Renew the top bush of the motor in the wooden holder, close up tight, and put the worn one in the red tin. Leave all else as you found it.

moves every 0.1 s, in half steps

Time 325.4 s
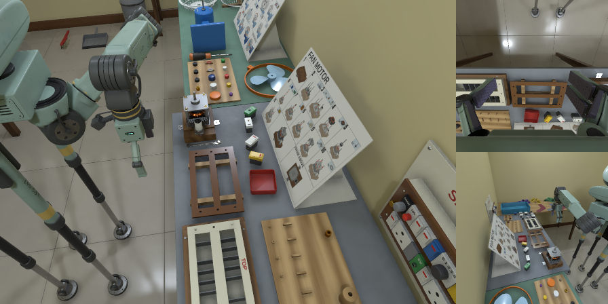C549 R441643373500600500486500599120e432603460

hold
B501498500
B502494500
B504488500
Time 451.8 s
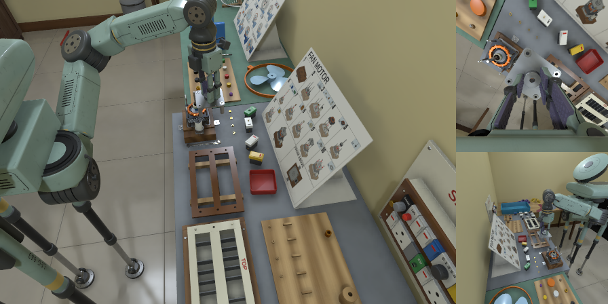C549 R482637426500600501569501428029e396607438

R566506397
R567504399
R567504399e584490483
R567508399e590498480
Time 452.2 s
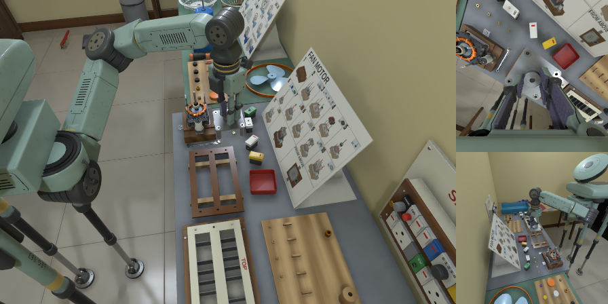C549 R496639403499600501569501428029e414605435

R564510401e586494473
R567510396
R569514397
R566516403
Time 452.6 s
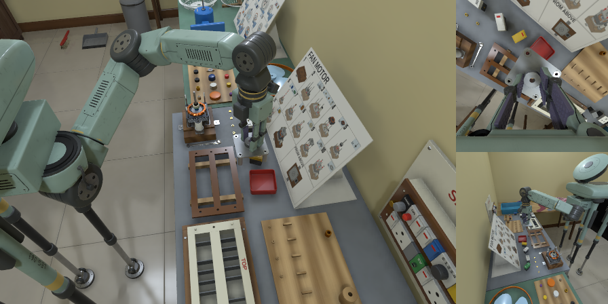C549 R511642381499600500569501428029e434603427

R566516400
R567518399
R566520400
R566522403
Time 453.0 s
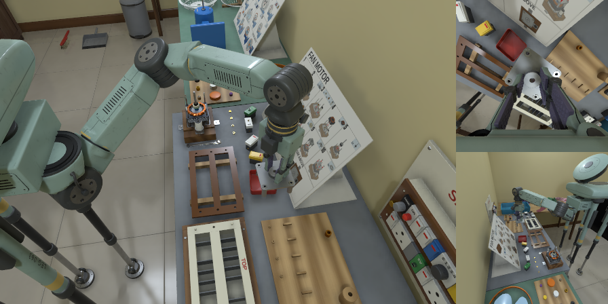C549 R523645361499600501569501428029e452602414

R566524403
R566526400
R566524400
R567524401
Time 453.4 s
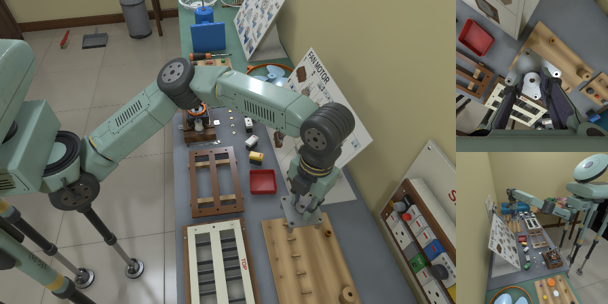C549 R539651336499600500569501428029e469605395

R566526406
R561532410
R547548430
R530564459
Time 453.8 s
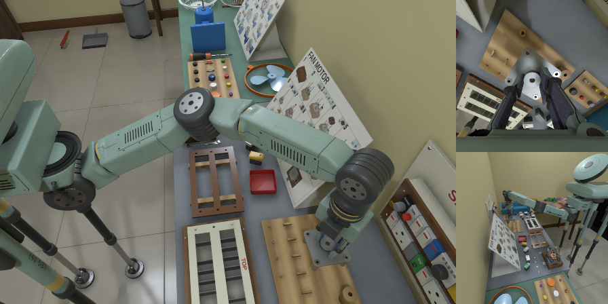C549 R550660319499600501569501428029e480611375

R518568484
R506566497
R500550503
R500534503
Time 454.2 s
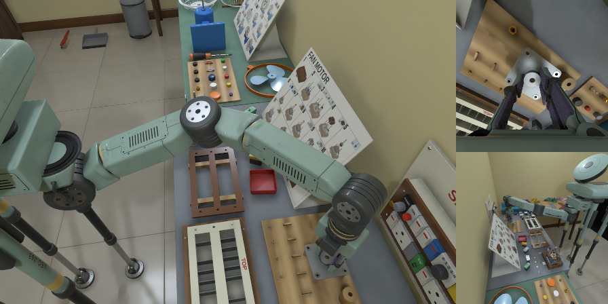C549 R551673318500600500569500428029e482618375

R501524501
R501520501
hold
R499502501500500500514
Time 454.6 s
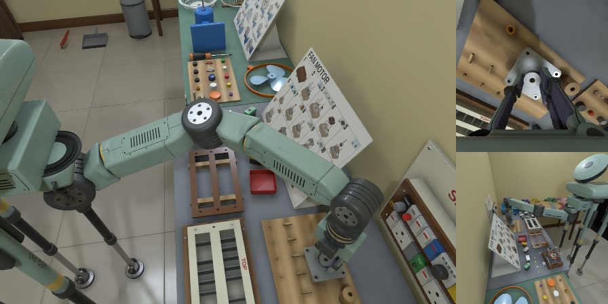C549 R552676318500600500569500428029e482620376

hold
R500500500
hold
hold
hold
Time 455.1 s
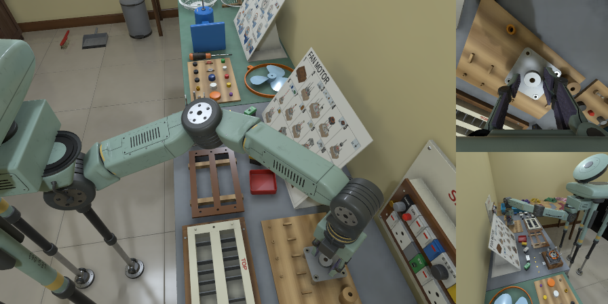C549 R551676318500600500569500428044e482620376

R500488500
R500476500500500500477
R499466501
R495460507
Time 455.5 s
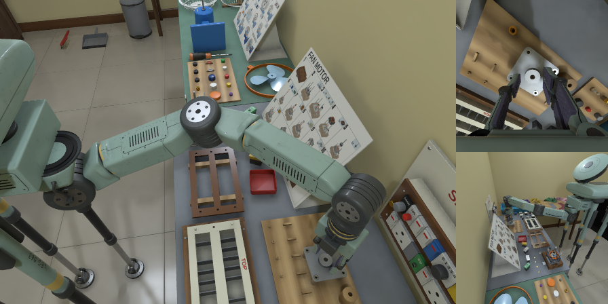C549 R551672318500600500569500428040e482617375

R486446521
R474432540
R457426566
R445432588e450464588
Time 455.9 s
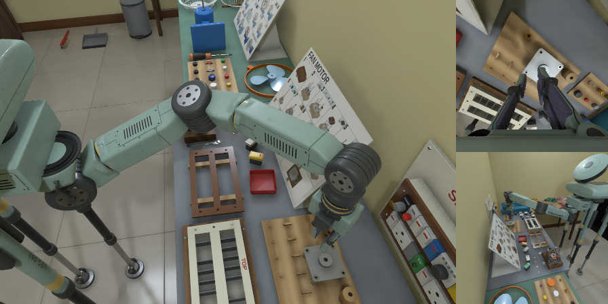C549 R546658326500600500569500428021e476610383

R436440602
R430450607
R430460607
R427464613
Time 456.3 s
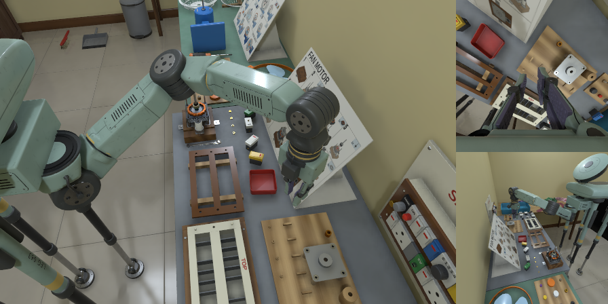C549 R533648346501600500569499428021e461603404

R427470613
R427474613
R427478613
R427482613
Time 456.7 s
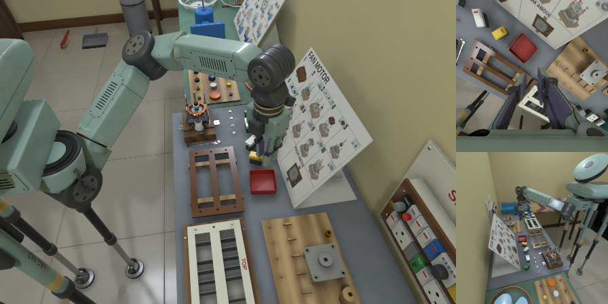C549 R517641370501600500569499428021e441601422

R426484615e408514556
R425486617
R425490617
R425492617
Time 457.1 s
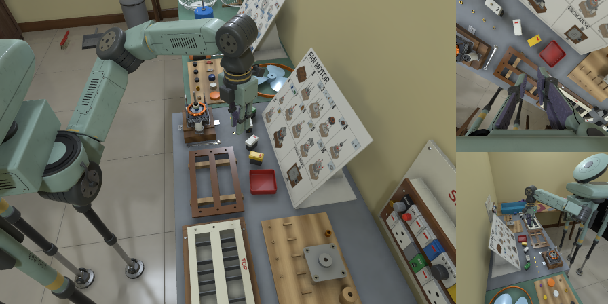C549 R500637398501600500569499428021e420604433

R425496617
R427500613
R425504617
R425506614e412506504
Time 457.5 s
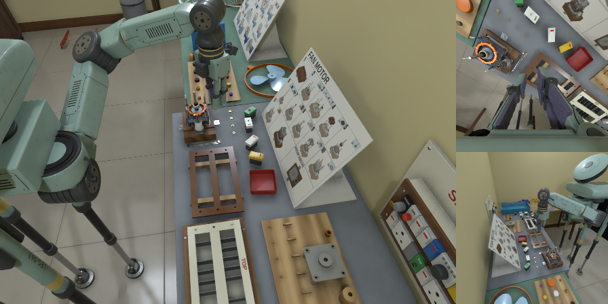C549 R483637423501600500569499428021e400609439

R427512613e417502497
R428518608e428510498
R442528593e439502493
R454536574e451502493
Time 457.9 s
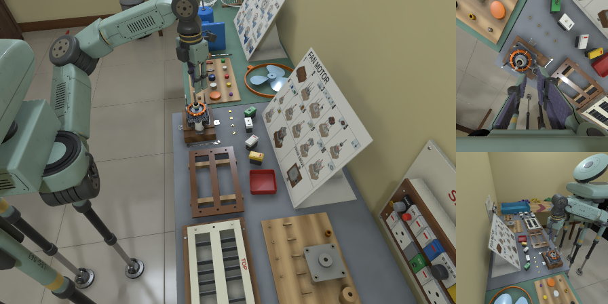C549 R469641446500600500569499428021e384610438

R473538541e470514500
R489534515e487516504
R500520503e496508501
R500506500
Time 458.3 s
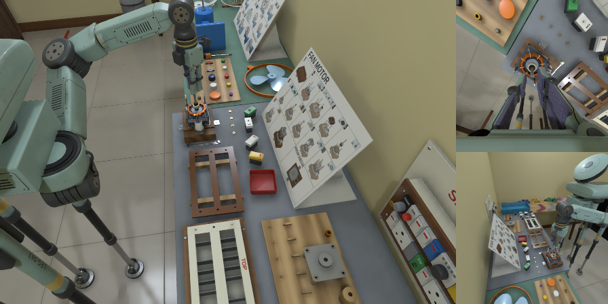C549 R465648452500600500569500428021e380613438

hold
R500500500
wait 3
R500518500
R500534500
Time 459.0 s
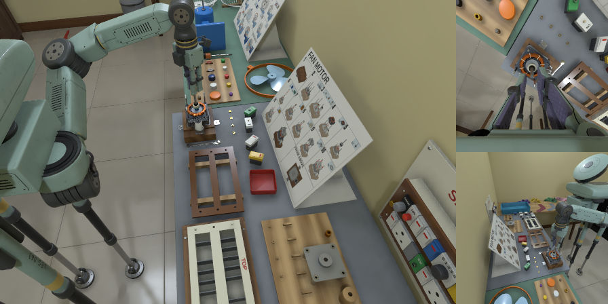C549 R465649452500600500569500428021e380613438

R501544501
R500546500
R500542500
R500536500
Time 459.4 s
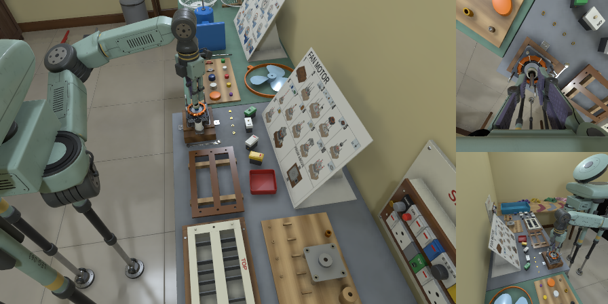C549 R465659452500600500569500428021e378618439

R500528500
R500520500
R500510500
hold
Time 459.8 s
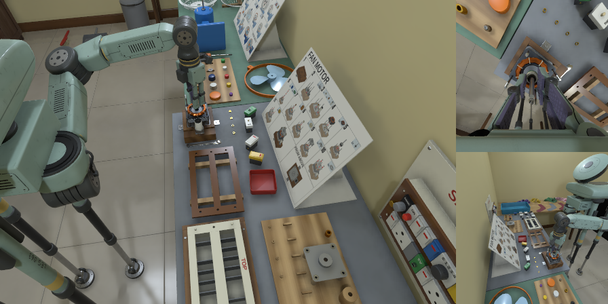C549 R465663452500600500569500428021e378620440

hold
R500502500500500500490
hold
hold
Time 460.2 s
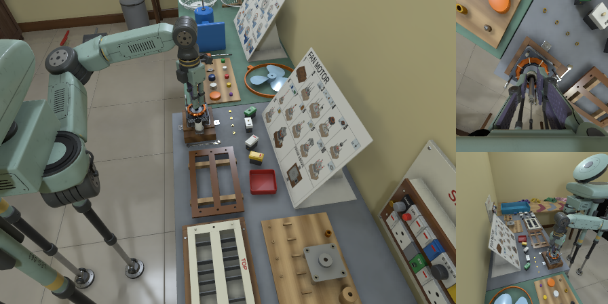C549 R465663452500600501569500428015e377620440

hold
hold
hold
R500502500500500500496
R500502500500500500505
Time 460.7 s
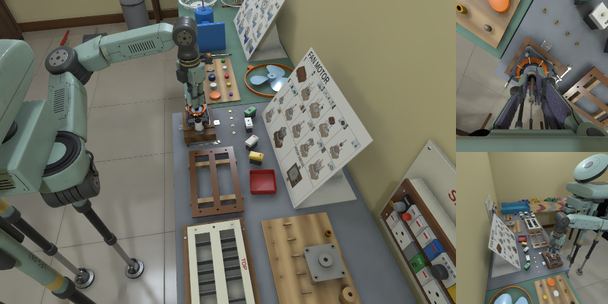C549 R465663452500600500569500428014e377620440

hold
hold
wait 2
R500494500
R500484500
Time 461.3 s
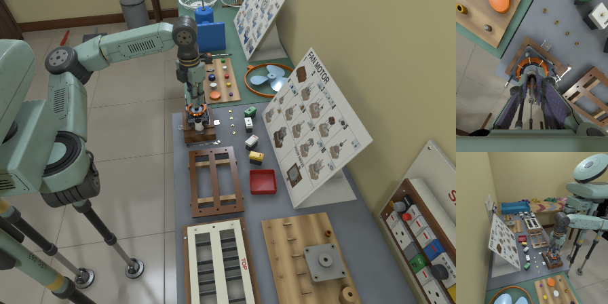C549 R465662452500600500569500428014e377620440

R500474500
R500466500
R500462500
R501458499
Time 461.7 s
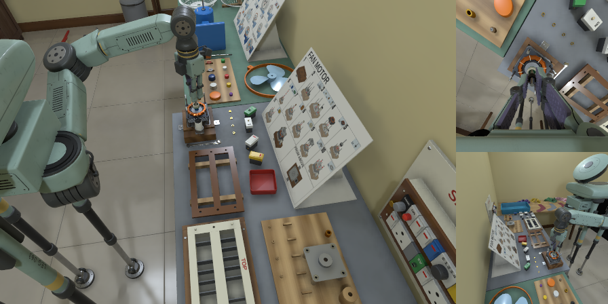C549 R465655452500600500569500428014e378616439

R500462500
R500470500
R500486500
R500496500
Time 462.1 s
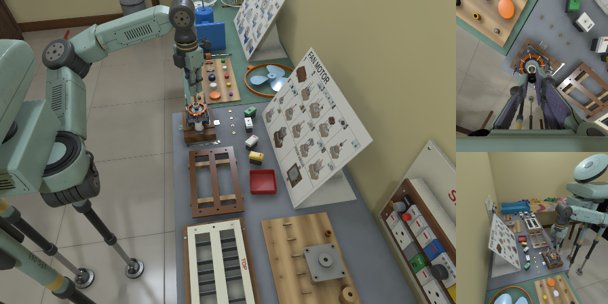C549 R465649452500600500569500428014e379613438

hold
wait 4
R500486500
R500470497
R503460489497506500500
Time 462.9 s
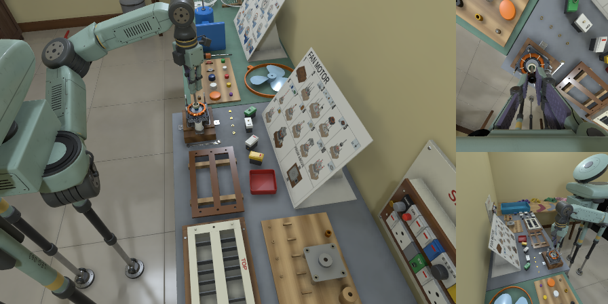C549 R465646452500600501569500428014e380612438

R510460475499512501500
R522462447500518500500
R535468414500524500500
R545480392500526500500e548494505
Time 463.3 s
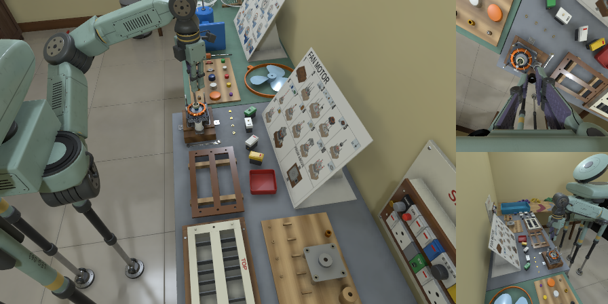C549 R469639443500600500561500421014e385607437

R554492381500526500500e561498507
R560502378499524501500e576502507
R564508380497524500500e586502503
R569514386499524499500e591498496
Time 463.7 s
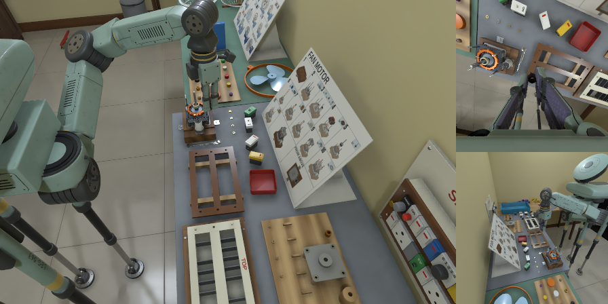C549 R482638414500600500543500410014e401607438

R576518388499522499500
R582522391499522499500
R586528395499522499500
R587532402499520499500
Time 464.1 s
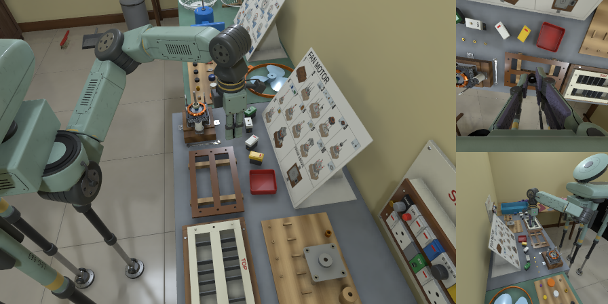C549 R499643390499600500526501404014e424605433

R591534407499518499500
R595540408499520499500
R598544411500520497500
R596552418500518497500
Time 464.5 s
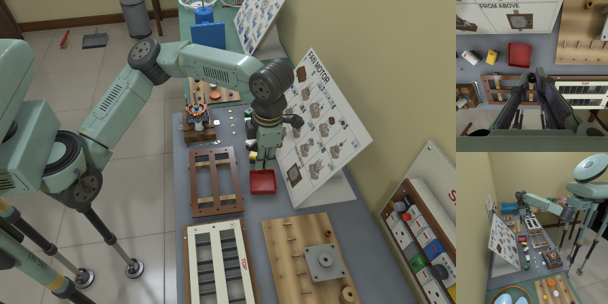C549 R517650372499600500514500401014e448607421

R595560420499518496500
R590570427499520496500
R584578435500518497500
R566586448500516497500
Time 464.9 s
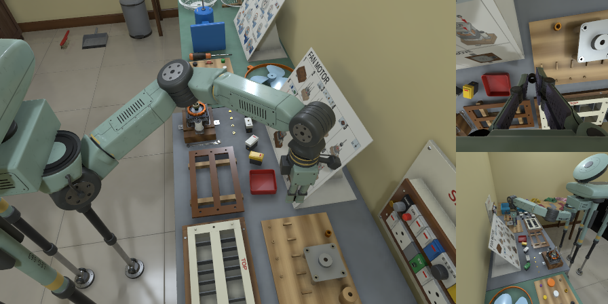C549 R538665353499600500498500400014e467615406

R548586464500514497500
R528572483499510499500
R512552495499506499500
R504538502
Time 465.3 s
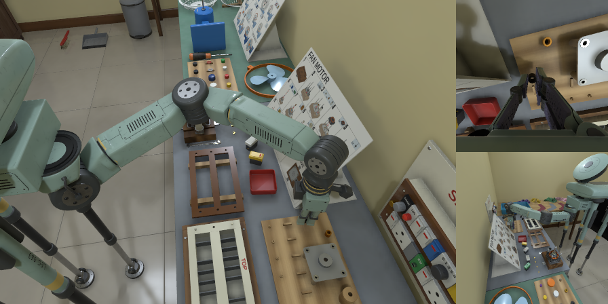C549 R545681347499600500490500401014e473624401

R501526501
hold
R500504500500500500512
hold
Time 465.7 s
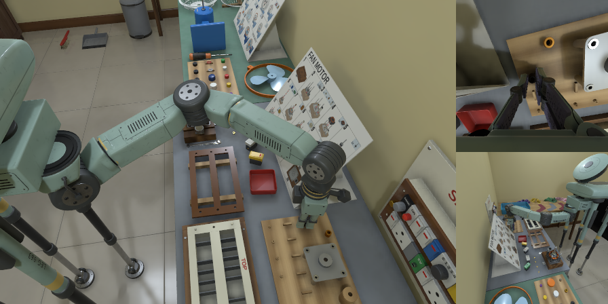C549 R545684347500600500489500401015e473625402

hold
hold
hold
hold
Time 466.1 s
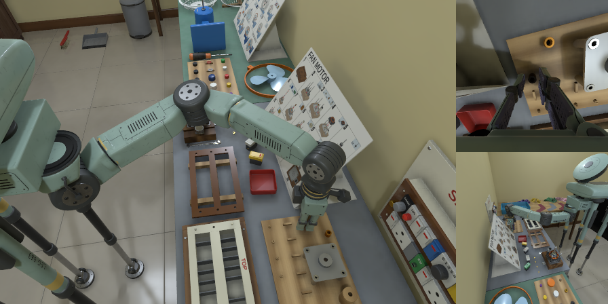C549 R545684347500600500489500401026e473625402

R501486501
R501474501500506500500
R503470497500540500500
R509474495500576500500
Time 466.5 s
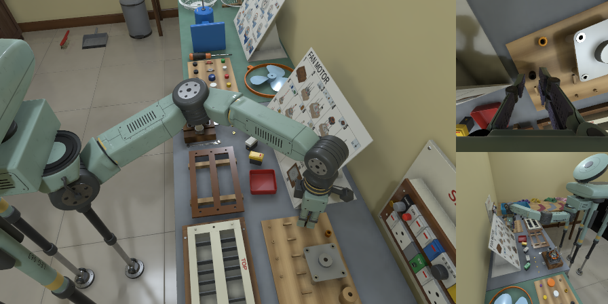C549 R546679347500600500469500405026e473624401

R515478492500594500500
R518484490500598500500
R520488490500602500500
R522492488500606500500
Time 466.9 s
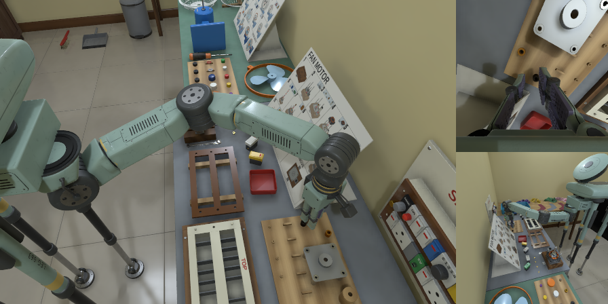C549 R550675345499600500412499452026e476625397

R523494487499604499500
R523496487500602497500
R522498488501602499500
R522498488500604500500
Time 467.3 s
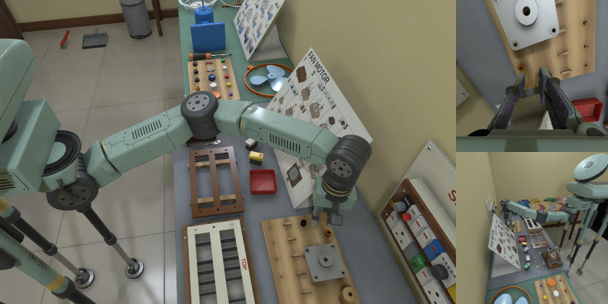C549 R555675342500600500404500528026e479626391

R522500488500604500500
R522502488499604499500
R520506490499604499500
R515510492501598499500
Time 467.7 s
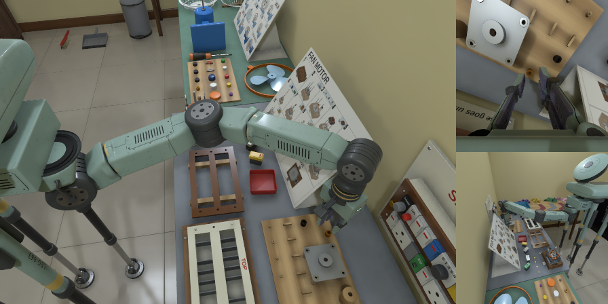C549 R559675340500600499451500587026e482628385

R509516495501572499500
R503518497500540500500
R503512500500516500500
hold
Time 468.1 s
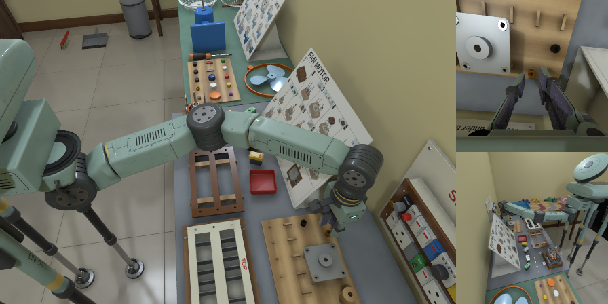C549 R560678340500600500476500597026e482630384

R500502500
hold
hold
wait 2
R499510499
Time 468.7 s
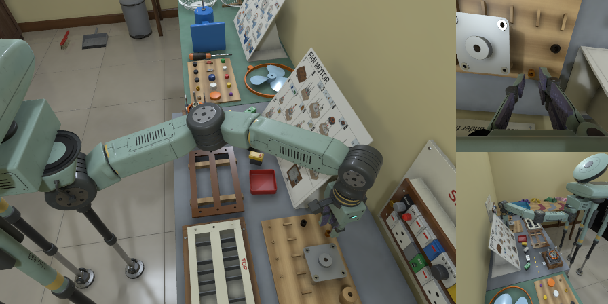C549 R560679340500600500476500597026e482630384

R500520497
R500526497
R499522499
R500512500
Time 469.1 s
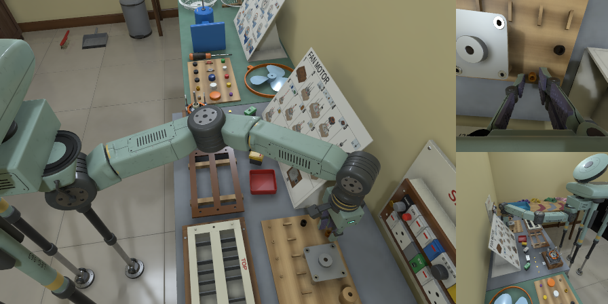C549 R560683339500600500476500597026e483632384

hold
R500500500
R500500500499500499484
hold
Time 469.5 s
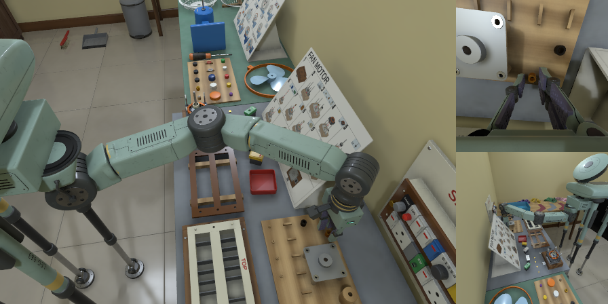C549 R560684339500600500476500597024e482632385

hold
hold
hold
hold
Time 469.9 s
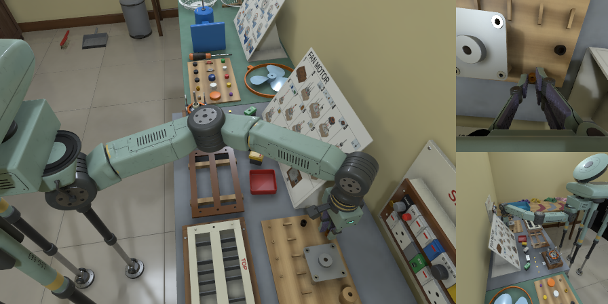C549 R560684339500600499476501597014e482632385

R500500500500500500496
R500500500500500500505
hold
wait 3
R500488500
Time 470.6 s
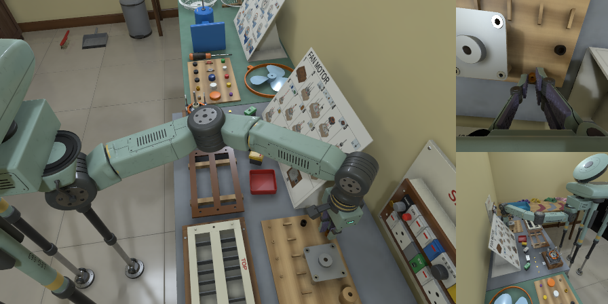C549 R560684339500600499476501597013e482632385

R499476501
R497462503500492500500
R494454505501482501500
R481436515501468501500
